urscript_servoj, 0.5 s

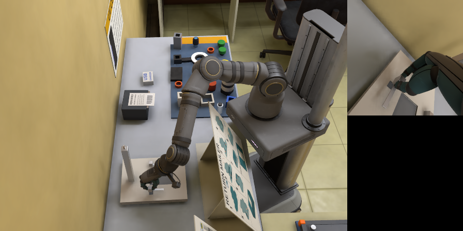R joints 24 66 56 86 77 -57 -85, 611 81 61, 0 0 -100, 91 -42 0, 2, tips 13 30 104, 13 51 105, 6 38 52. Torso joints 573. Base. Camera 792 702 1225, -27 -59 -76, -89 45 -3
servoj([0.4151, 1.1517, 0.9808, 1.5060, 1.3391, -0.9882, -1.4763])
rq_move(249)
set_thumb([0.013, 0.030, 0.104])
set_index([0.013, 0.051, 0.105])
set_middle([0.006, 0.038, 0.052])
set_torso([0.573])
set_base([0.000, 0.000, 0.0000])

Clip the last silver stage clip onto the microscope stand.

servoj([0.4135, 1.1602, 0.9705, 1.5119, 1.3220, -0.9763, -1.4576])
rq_move(254)
set_thumb([0.015, 0.044, 0.099])
set_index([0.015, 0.038, 0.100])
set_base([0.000, 0.000, 0.0003])
